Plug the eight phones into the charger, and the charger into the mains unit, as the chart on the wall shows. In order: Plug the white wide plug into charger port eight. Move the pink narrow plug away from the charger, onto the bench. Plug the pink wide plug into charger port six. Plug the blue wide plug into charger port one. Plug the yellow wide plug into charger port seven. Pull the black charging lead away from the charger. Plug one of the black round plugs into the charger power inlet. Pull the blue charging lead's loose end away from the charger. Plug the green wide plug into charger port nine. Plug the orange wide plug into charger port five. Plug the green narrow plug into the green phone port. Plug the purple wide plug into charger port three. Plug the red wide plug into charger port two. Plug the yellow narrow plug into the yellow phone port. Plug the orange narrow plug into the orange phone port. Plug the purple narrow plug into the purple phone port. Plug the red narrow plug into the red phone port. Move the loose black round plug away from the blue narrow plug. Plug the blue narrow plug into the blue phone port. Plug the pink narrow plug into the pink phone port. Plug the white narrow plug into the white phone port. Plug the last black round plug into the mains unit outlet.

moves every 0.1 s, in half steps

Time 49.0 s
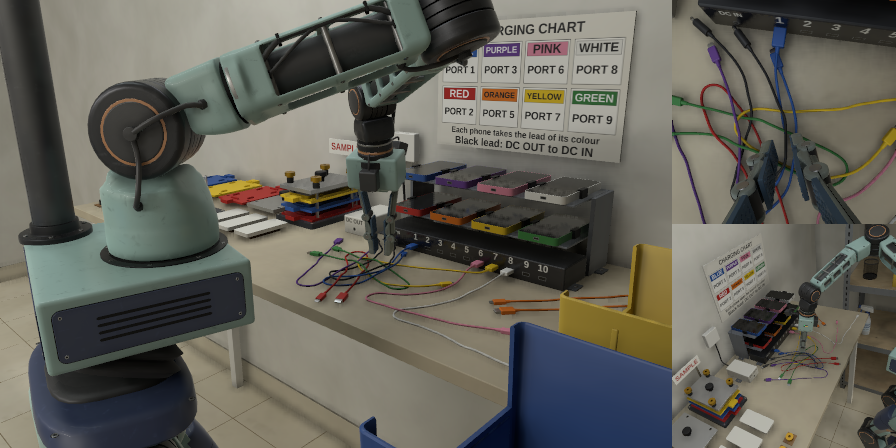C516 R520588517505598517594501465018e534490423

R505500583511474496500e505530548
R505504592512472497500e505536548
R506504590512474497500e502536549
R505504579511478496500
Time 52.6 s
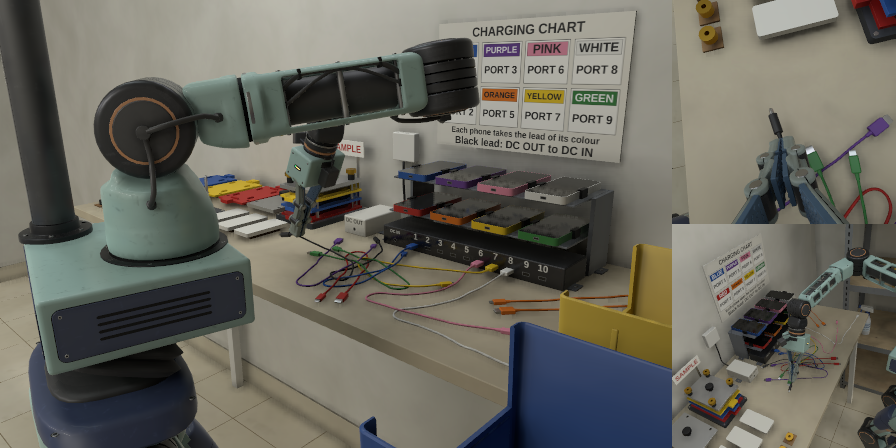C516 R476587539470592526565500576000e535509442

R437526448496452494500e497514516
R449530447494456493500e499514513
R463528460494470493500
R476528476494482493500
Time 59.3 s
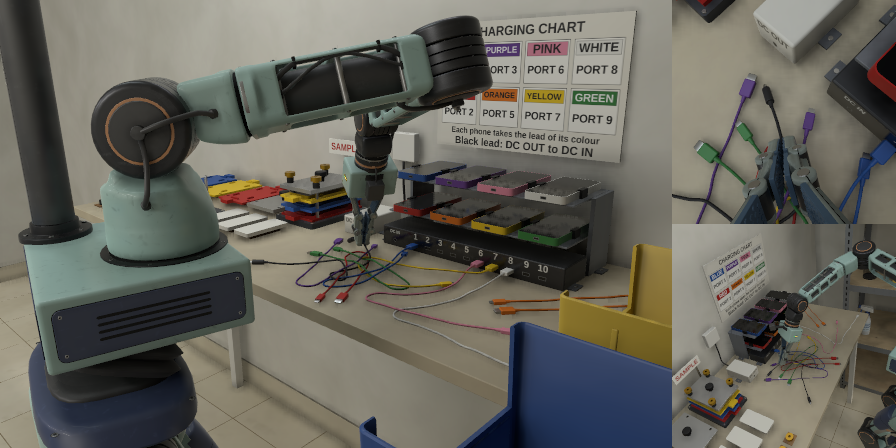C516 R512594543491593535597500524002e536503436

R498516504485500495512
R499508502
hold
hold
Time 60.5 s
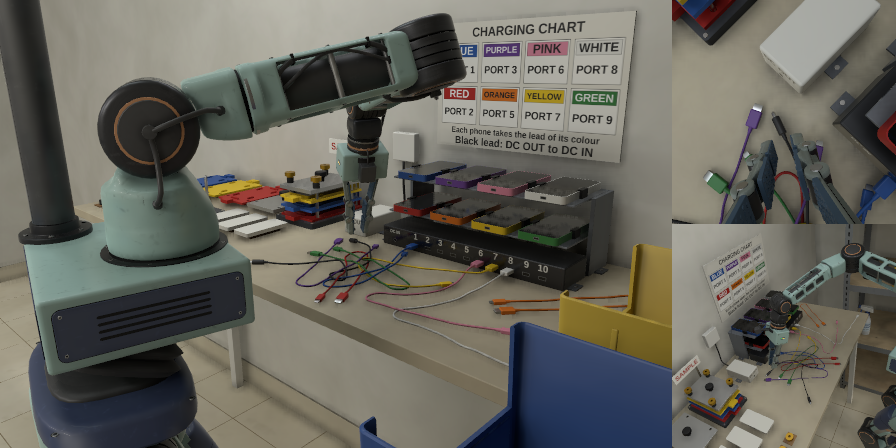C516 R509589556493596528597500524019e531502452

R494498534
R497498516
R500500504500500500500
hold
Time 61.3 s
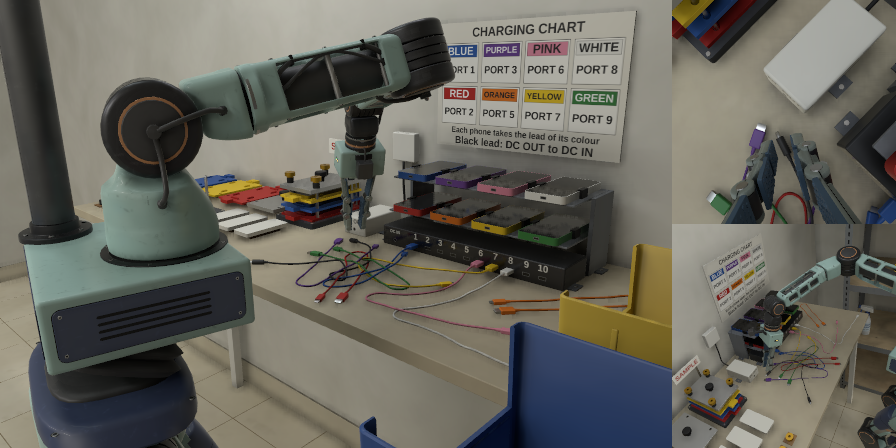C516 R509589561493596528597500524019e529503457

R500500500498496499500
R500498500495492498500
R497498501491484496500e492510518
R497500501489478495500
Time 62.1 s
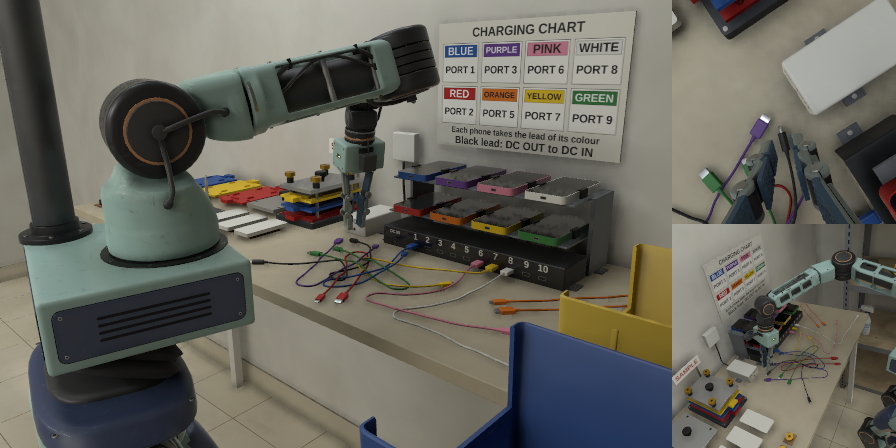C516 R508589561492598516589500545019e525504465

R500500500
hold
R500500500500500500500
R500500500
R500502500
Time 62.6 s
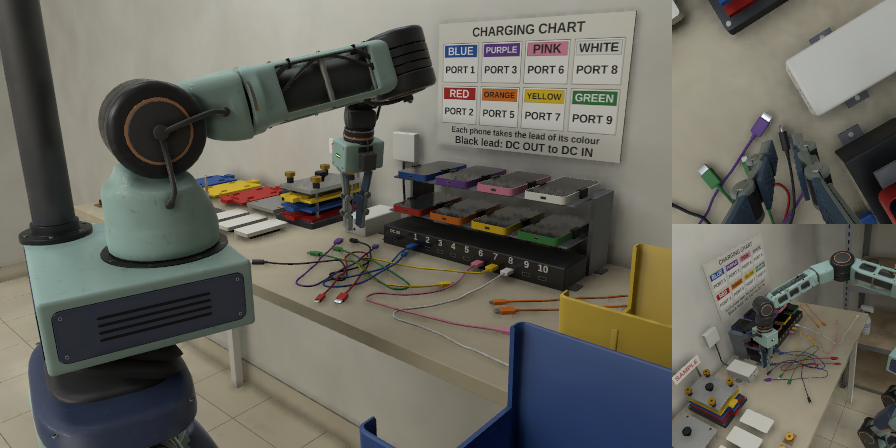C516 R508589561493599513587500549019e524504466

R500512500500502500500
R500524500498502499500
R500530500498502499500
R500530500
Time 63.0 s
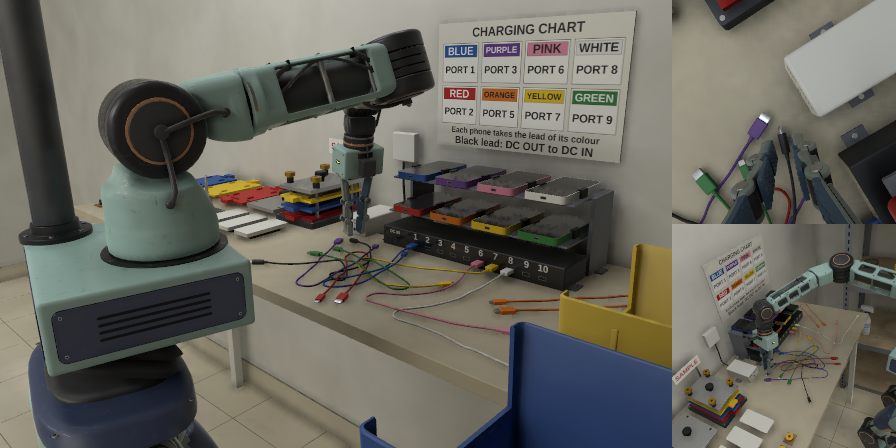C516 R508593561493599512588500548019e524506467

R498528499500502500500
R498522499500502500481e502516501
R500512500500500500500
hold
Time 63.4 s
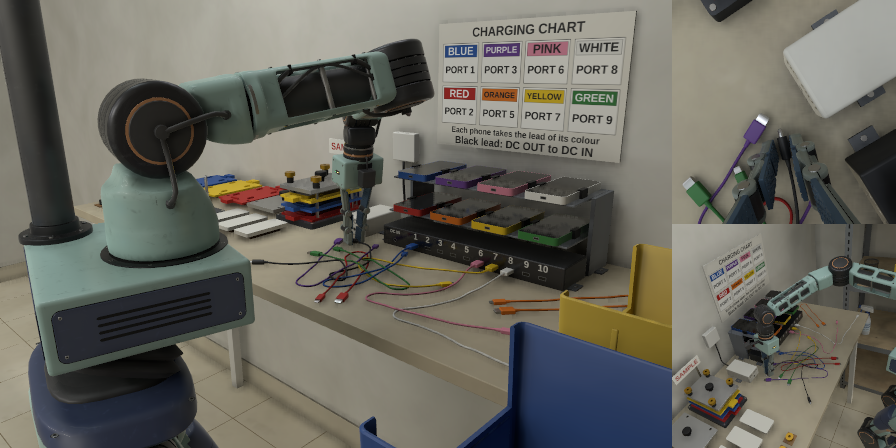C516 R508598561493599512588501547012e524509467

hold
hold
R500500500
R500498500
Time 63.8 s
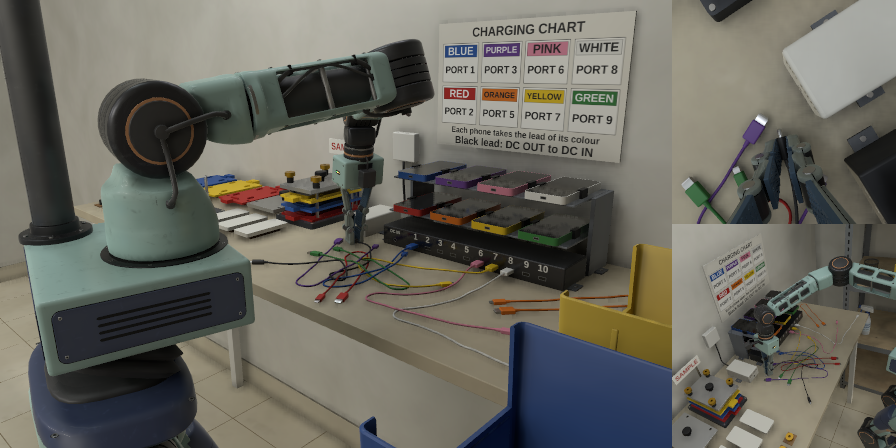C516 R508598561493599512588500547009e524509467

R501484498
R502470496500504500500
R508470491502522501500
R514480484505542502500e515478472
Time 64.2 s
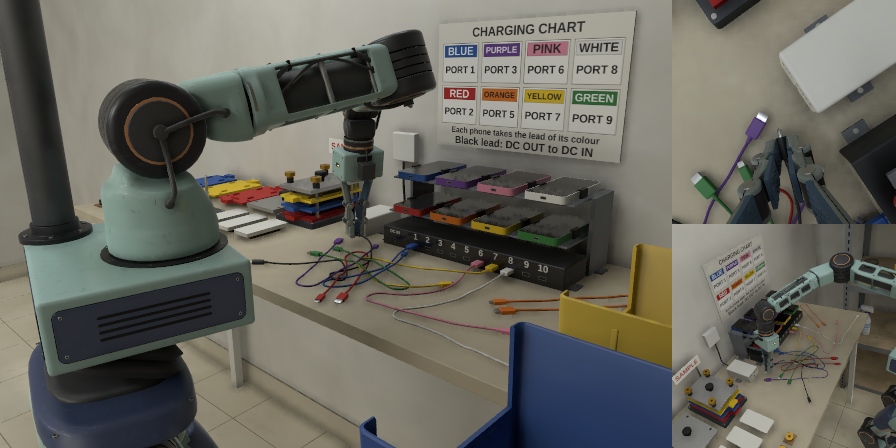C516 R509593560494599513592500540009e525505465

R519488478507558503500e519478462
R522490475508568501500e514468463
R523492473508570501500e509462465
R524496471509572500500e505462469
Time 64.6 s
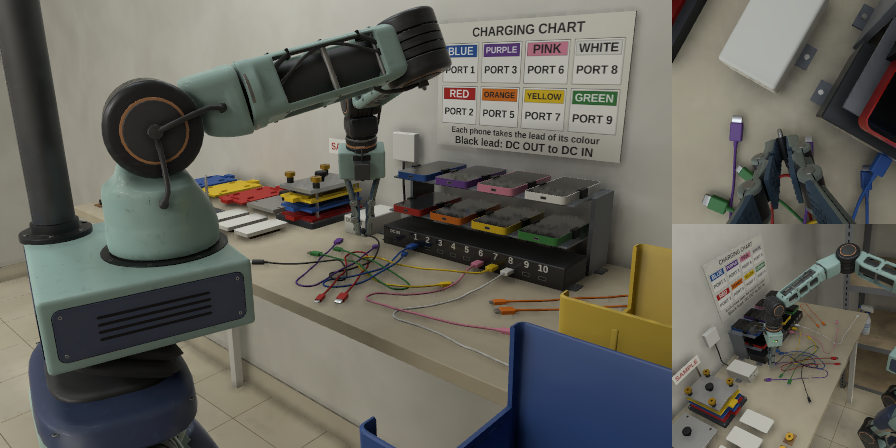C516 R513591555502598521600500492009e528498457

R522504470507572499500e500466480
R520512469505572498500e495470491
R518516475506566496500e493478501
R514516484506556496500e492486508
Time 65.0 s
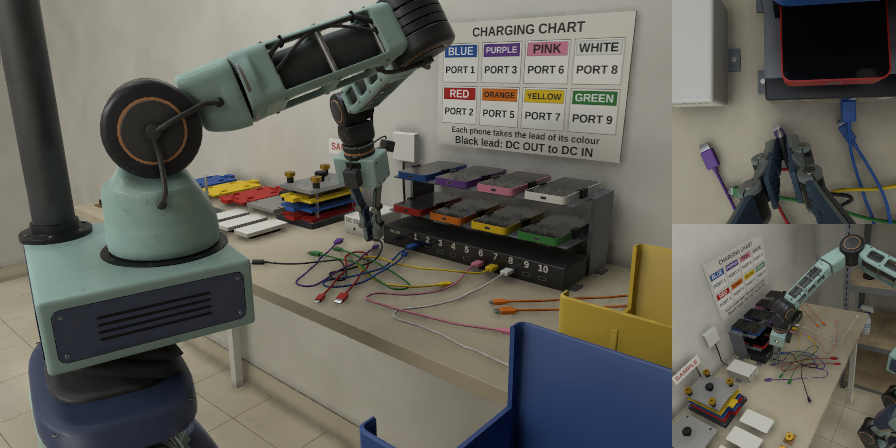C516 R518593548515596521582500442009e527492454

R514514493503536497500e494496508
R517512501501516498500
R518510508500506500500
R516508514
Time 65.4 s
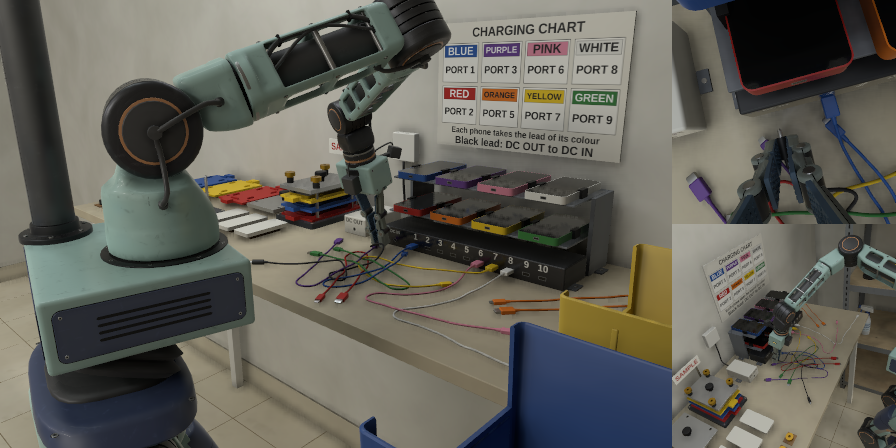C516 R522596548520596520570500429009e526492456

R509506508
R503502503
hold
hold
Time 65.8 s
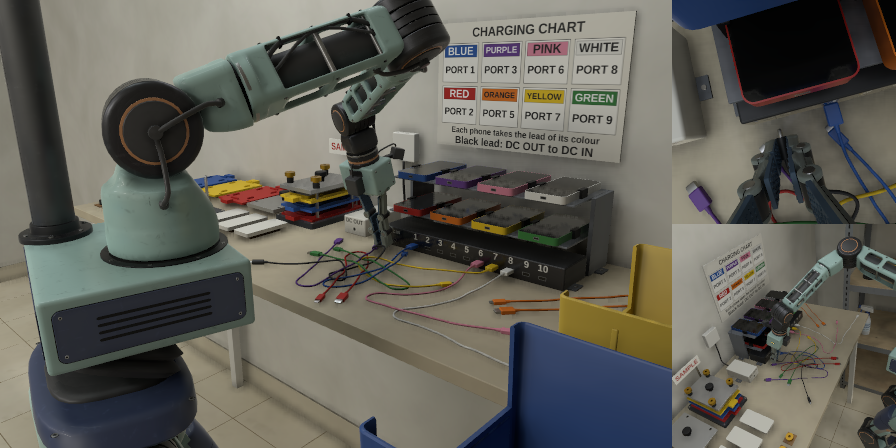C516 R523596549520596520570500429009e526493457

hold
hold
R504500500503500499500
R506502501504500495500
R506502501504500495500
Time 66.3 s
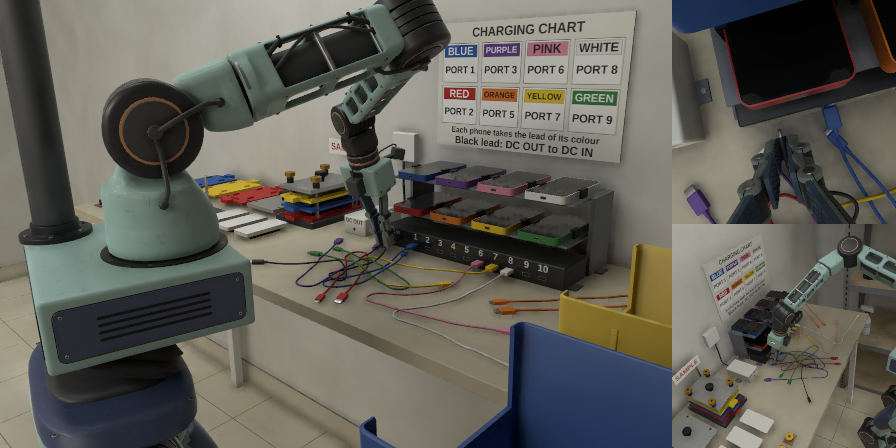C516 R524597549522595522570500429009e526493457

R504500502503500497500
R504500502
R504502502
R503502503
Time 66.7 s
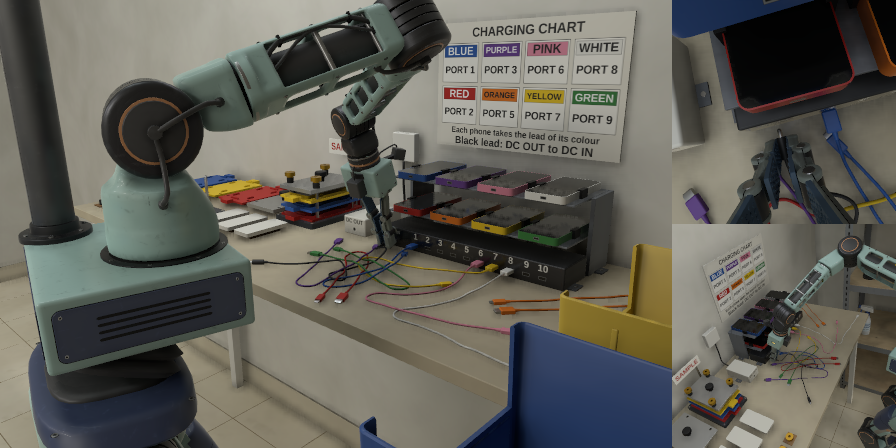C516 R525597550523595523570500429009e527493456

R505500504
R505500504
R507500505
R508500508
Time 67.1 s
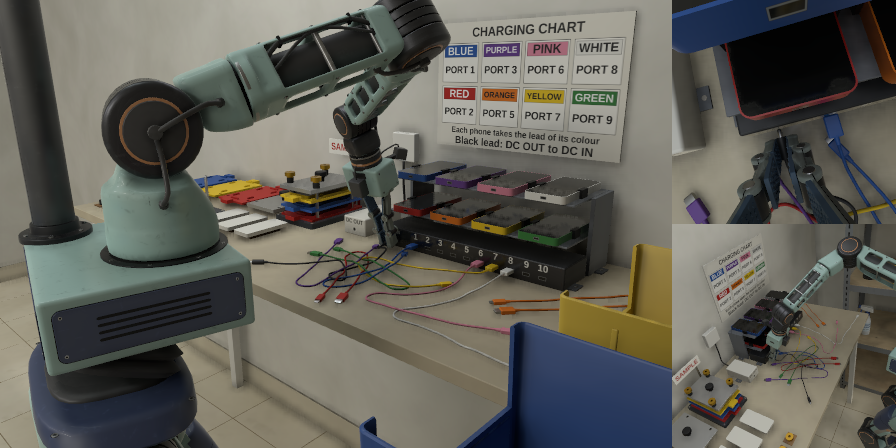C516 R525597551523595523571500429009e526493457

R510500511
R515500515
R520500520
R519500517
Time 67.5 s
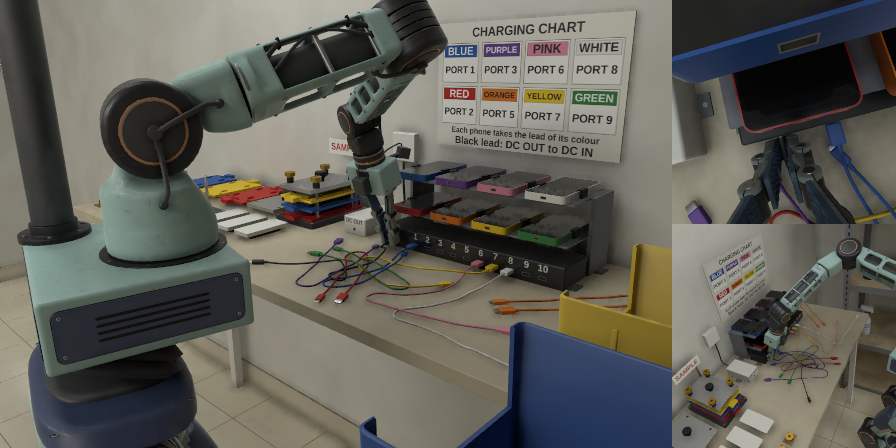C516 R527597552522595521570500429009e526494458

R514500513503500497500
R508502508e503504497
R503500503e505504493
R500500500e502498495
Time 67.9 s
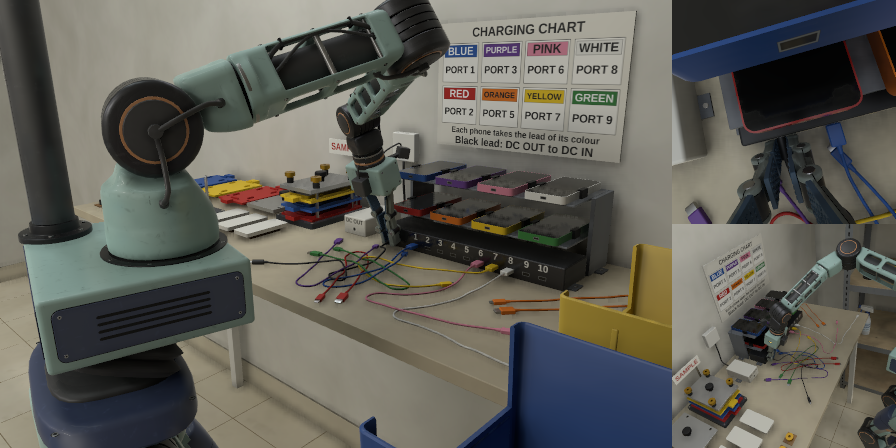C516 R527597552523595522570500429009e526495458

R499500497
R499500497
hold
hold
R499500497500500500510
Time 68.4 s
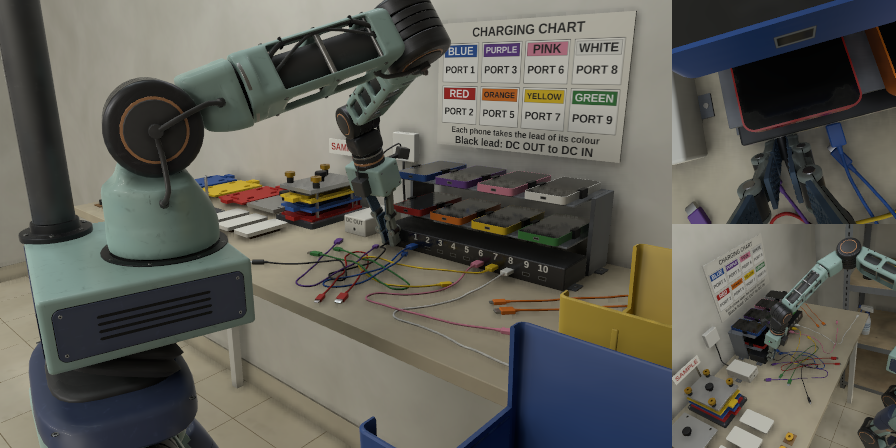C516 R527597552523594523570500429009e527494457

R499500497500500500508
R498500499
hold
R498492499
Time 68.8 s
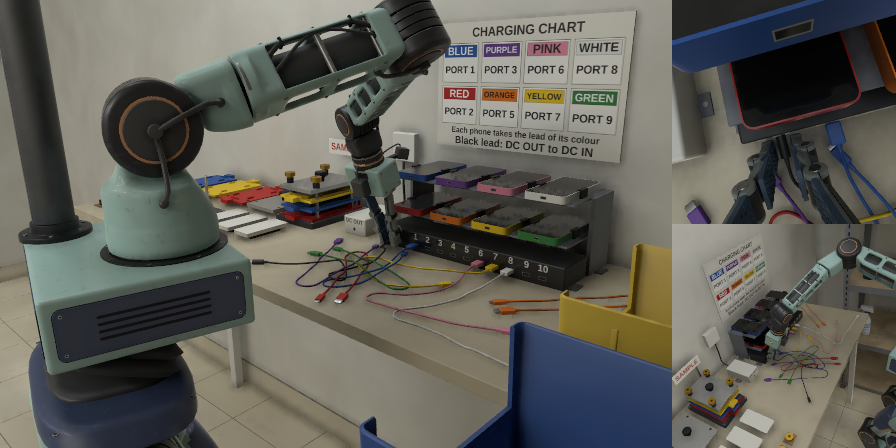C516 R527597552523594523570500429018e527494457

R496478494
R496468485500496500494
R498466471499488502500
R503470458497478501497
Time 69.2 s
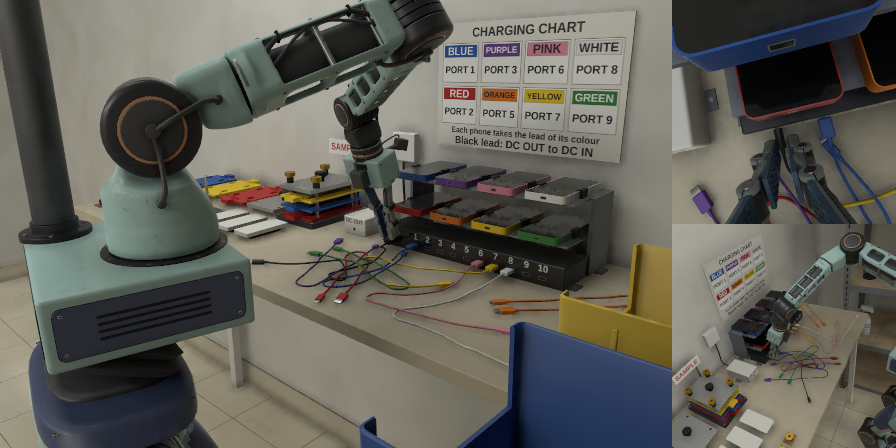C516 R526591549522595524573500432012e527489453

R511480450497470501500e520488435
R514492449497468503500e522498431
R512500453497468503500e518504438
R512504453497468501500
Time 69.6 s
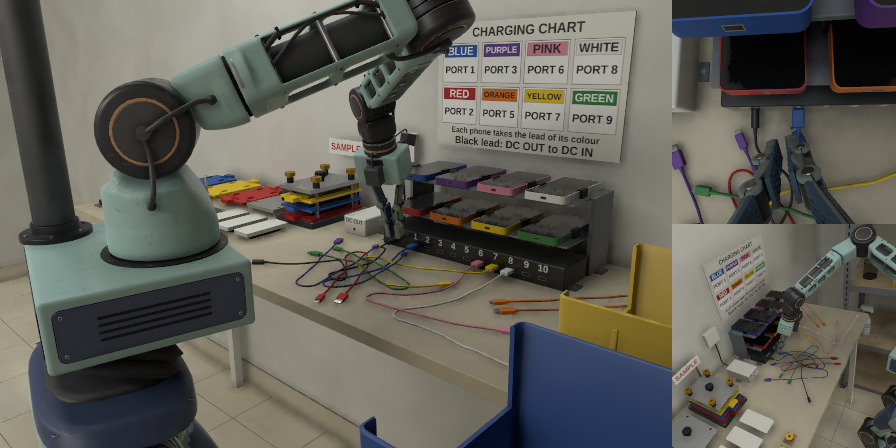C516 R528588538515595527587500451008e531488439

R513508447497470501500
R513510451497474501500
R508510466497482501500
R504508482497490501500
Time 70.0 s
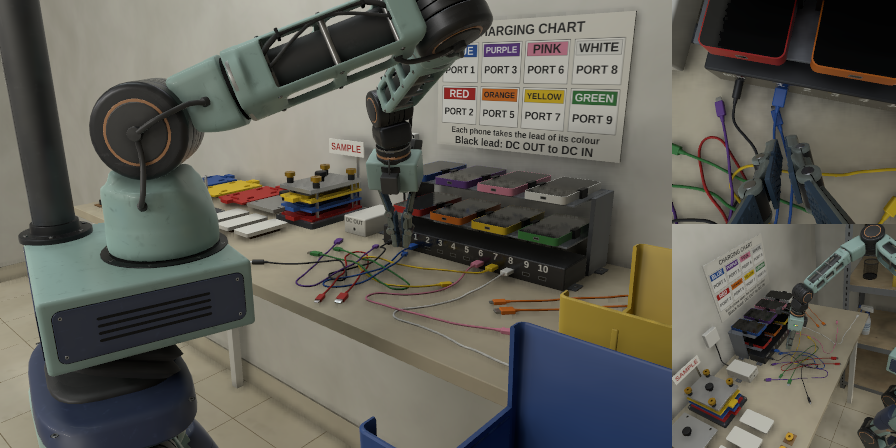C516 R531590528509595528595500469008e533488428

R501504492
hold
hold
hold
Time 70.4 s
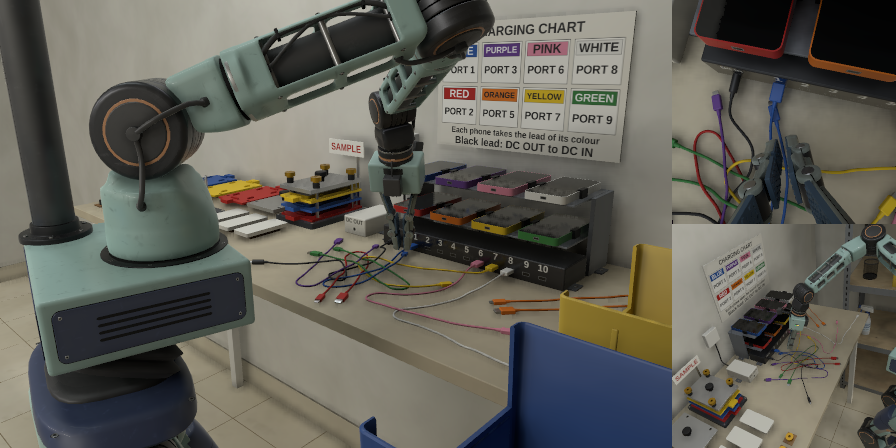C516 R531590527509596528596500470008e533488427

R497510501
R496520505e506518507
R496524505
R497522501
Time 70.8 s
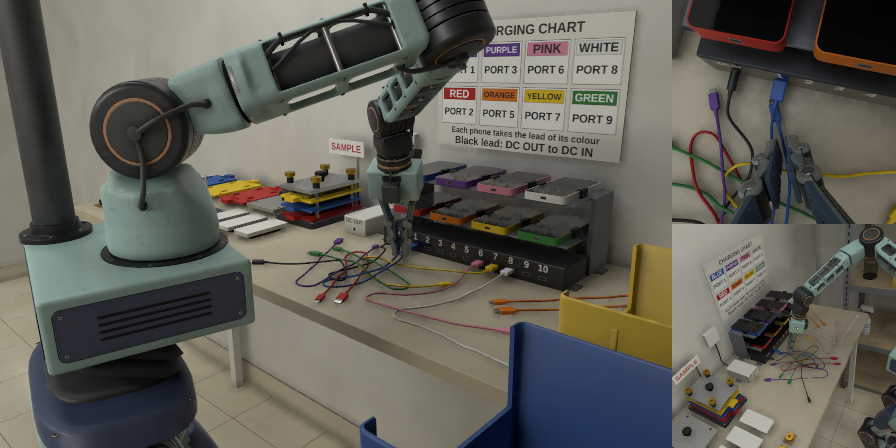C516 R530594528509596527595500470008e534491428

R500518500
R500518500500500500492
hold
hold
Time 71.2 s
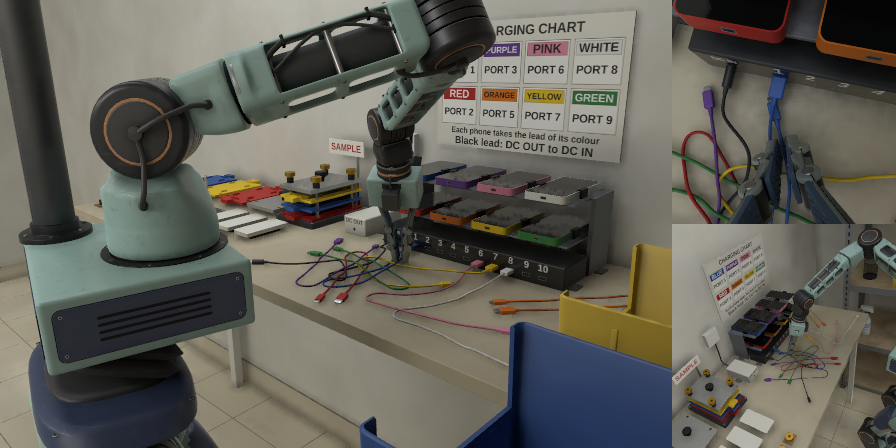C516 R530597528509596527595500470008e535493429

hold
R500500500
hold
R499498497
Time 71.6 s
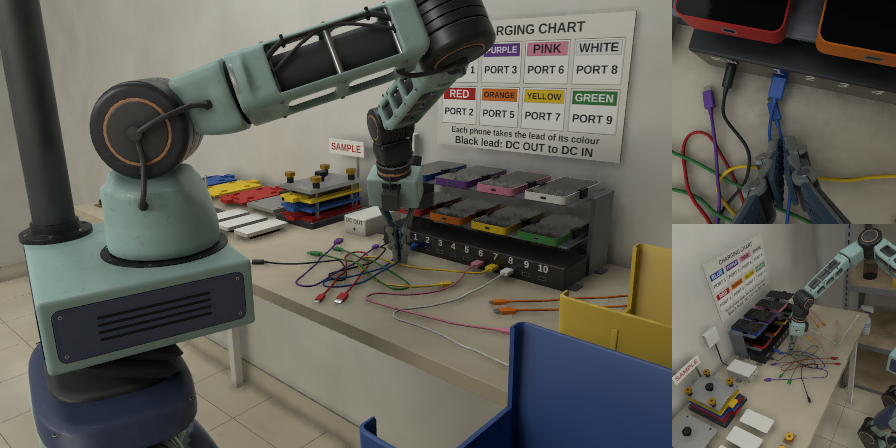C516 R530597527509596528595500470002e535493429

R498492486502500501500
R494484473504500500500
R487472464510498498500
R482460461512494497500e491470435
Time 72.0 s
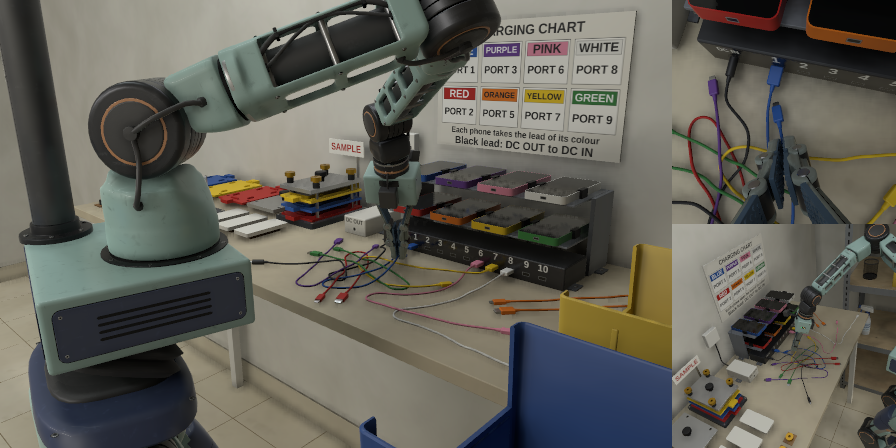C516 R528592521510594533596500471002e534489422

R467446475514484498500e489472436
R449440497516474498500e488474449
R429458521512464499500e497492488
R420480539504454500500e506512520
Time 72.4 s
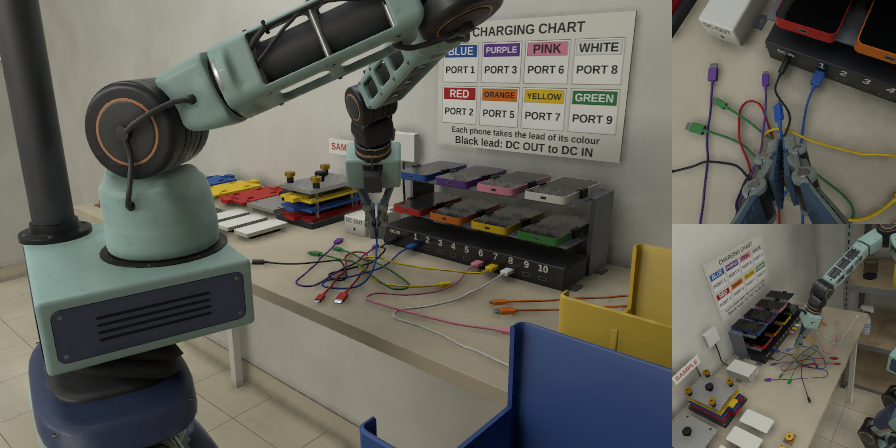C516 R516582522502590543600500494002e532484412

R415496550502454501500e510524546
R417502549500458500500e509524554
R413506545500456500500e508528560
R413512538498454499500e506530562
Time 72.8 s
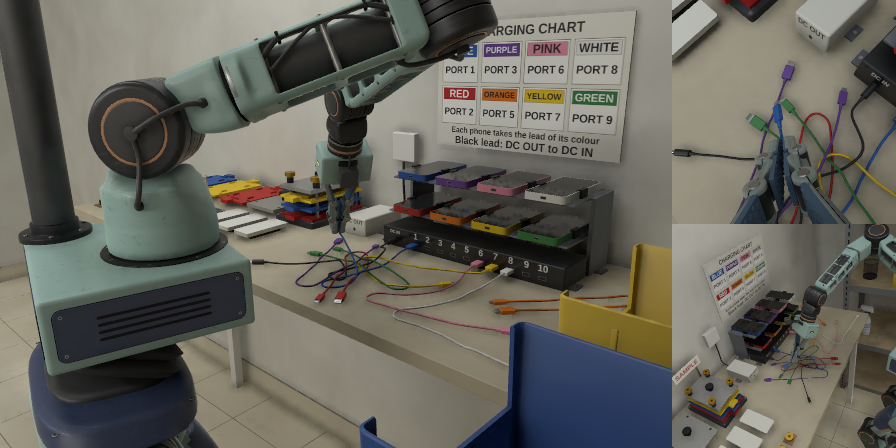C516 R497583532488590541596500528002e534489424

R416522526496456498500e503532563
R418532518495456498500
R427534512495458498500
R432532510495462498500
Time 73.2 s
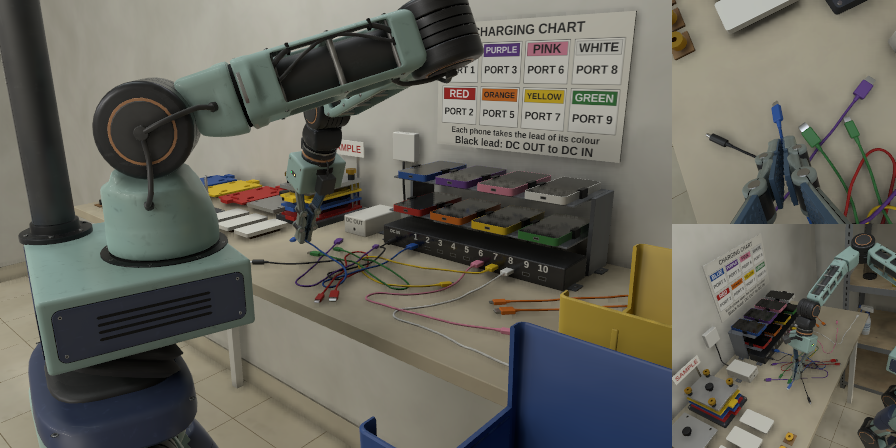C516 R480589536477592531582500558002e534495438

R451532507493474495500
R468532503492488494500e488512547
R482532501492494494500e489512541
R491528500492498492512e490506533
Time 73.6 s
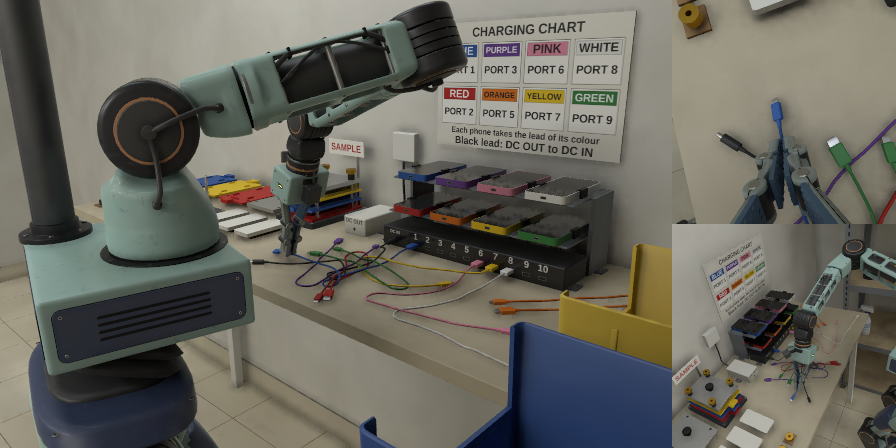C516 R473596537479595523576501566002e531499449

R497518501e490498522
R500506500498502499500e497500507
hold
R500496500500500500500
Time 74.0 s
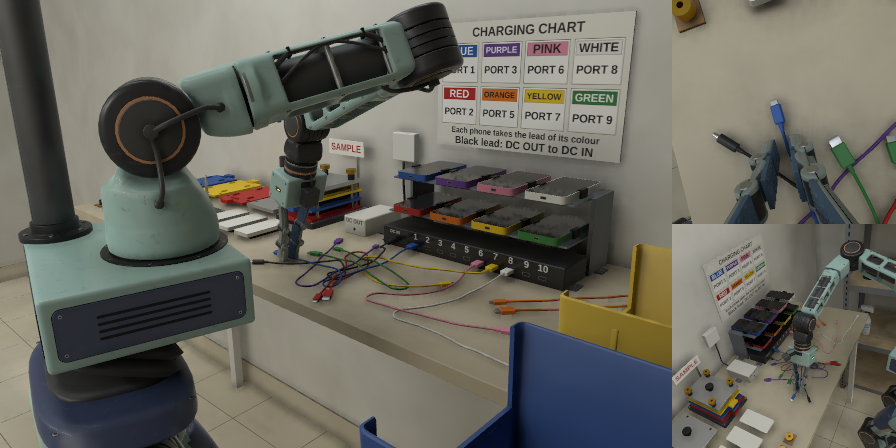C516 R473598537480596522576501565014e530499452

R497488501
R500476500
R510470502500496500500
R521472507500490500504
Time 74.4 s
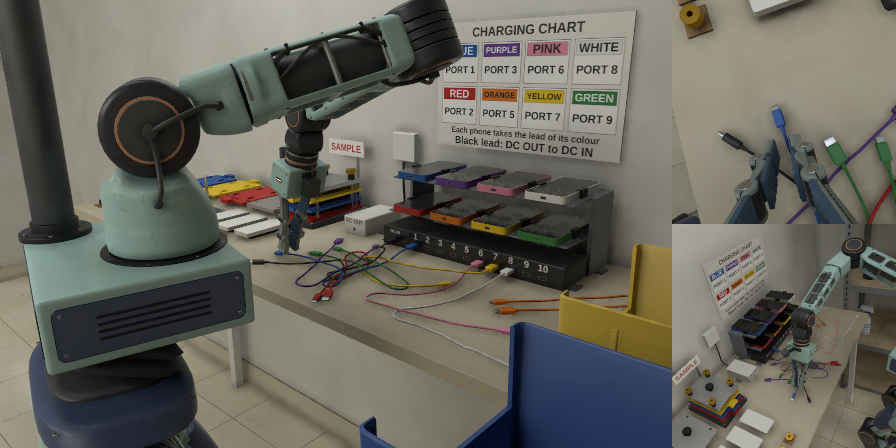C516 R474592537480596522574500567014e530496451

R536480513500482500500
R545488518500476500506e510528493
R547492516500476500500
R543492517500478500500
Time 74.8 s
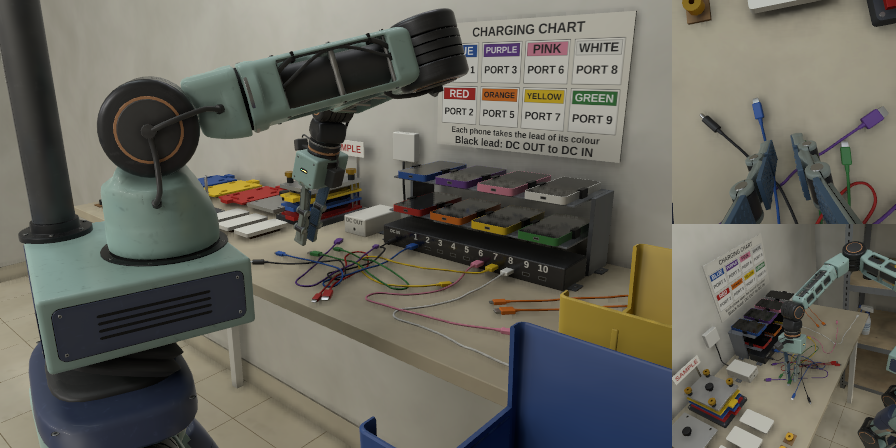C516 R484590541476595518562501579020e532500449

R532494512500484500500
R521498507500490500500
R511500505501494498500
hold
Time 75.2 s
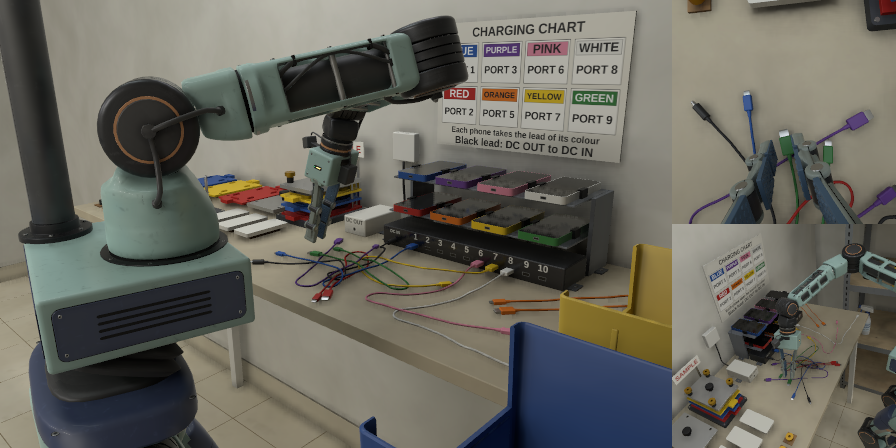C516 R488589542475595516556501583020e532502449

R500500500
hold
hold
hold
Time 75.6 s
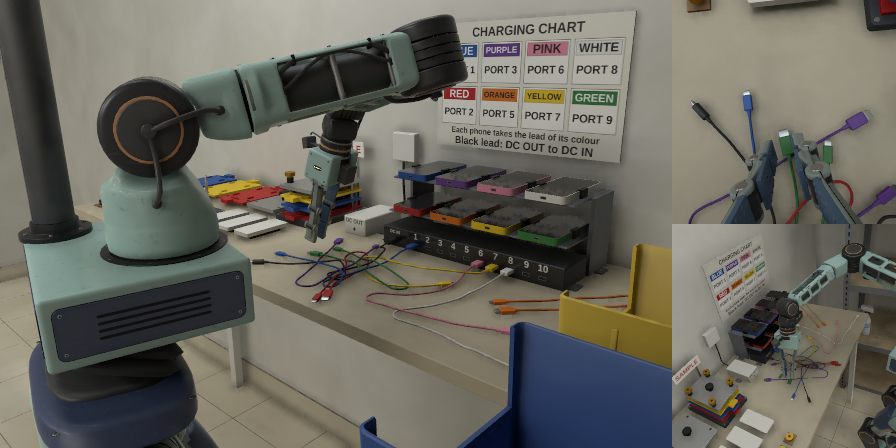C516 R488589542475596517556500583020e532502449

hold
hold
R500512500500502500500
R503526499498504499500
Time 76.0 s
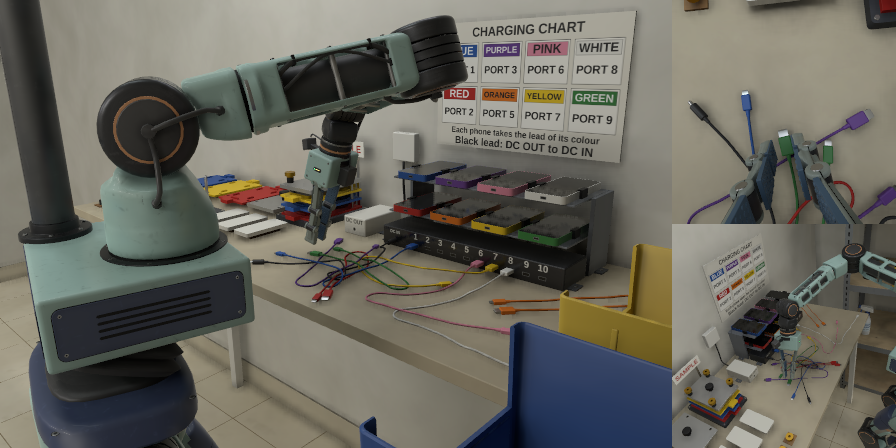C516 R488591542476596517557500582020e532502450

R503530499498504499500
R500528500e503518499
R500524500
R500520500
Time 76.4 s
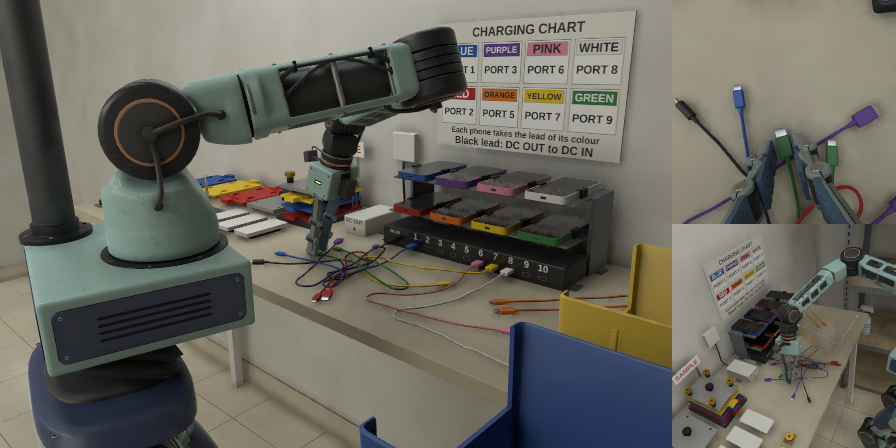C516 R488597542476596516558500582020e532506450

R500512500
hold
hold
hold
R501506498499500502480
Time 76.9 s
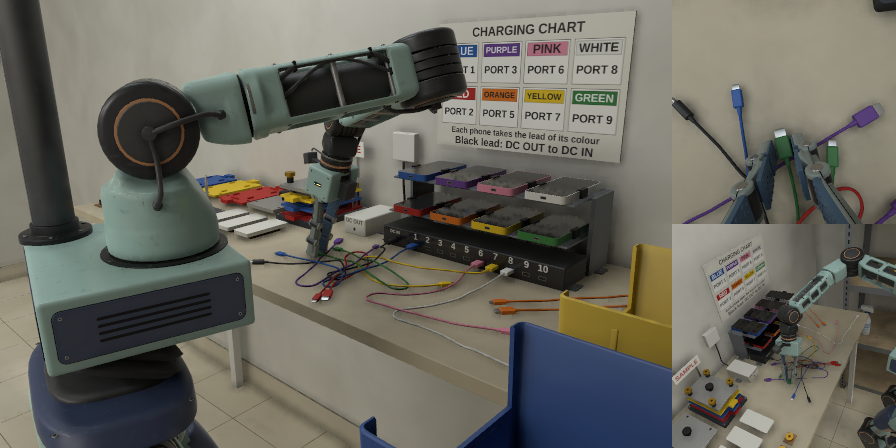C516 R488597542476596517558500582020e532506451

hold
hold
R499506497
hold
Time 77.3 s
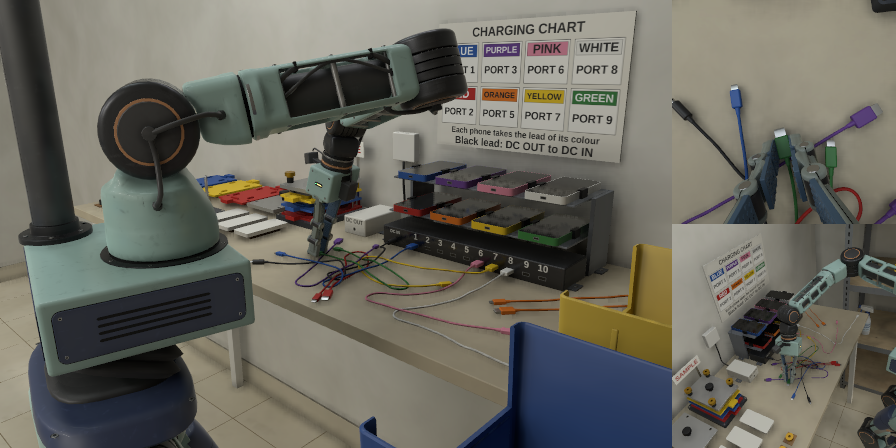C516 R488597543476596517558500582015e532506450

hold
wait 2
R499490497
R502472495
R519456482498508499500
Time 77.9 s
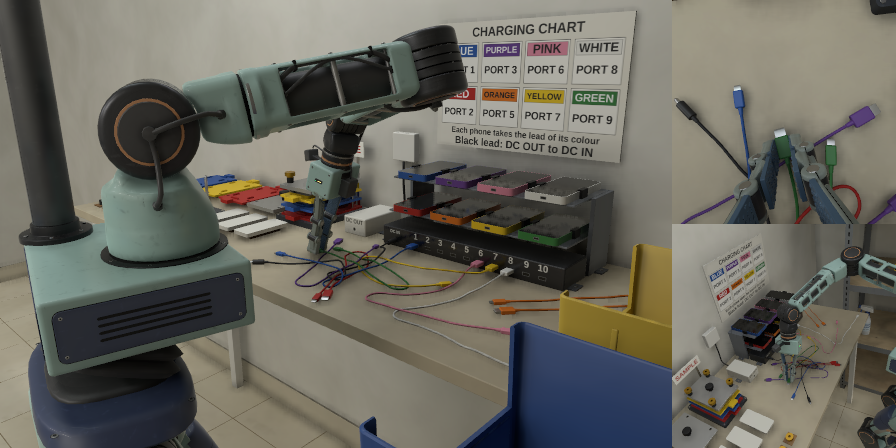C516 R489595542476596517558501582015e532505450

R541454466500520500500e513470447
R562466458500534500500e516472428
R577484453499546502500e513474427
R592496449499554502500e508468416
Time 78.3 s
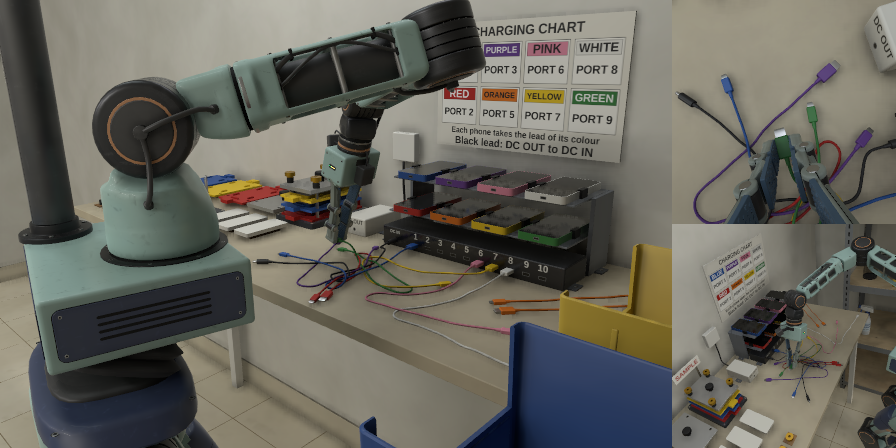C516 R501587534481596522576501565015e535498436

R602500442500558500500e503470418
R605500439498560499500e500472421
R606500437498562499500e494470430
R606502437498562499500e491472437
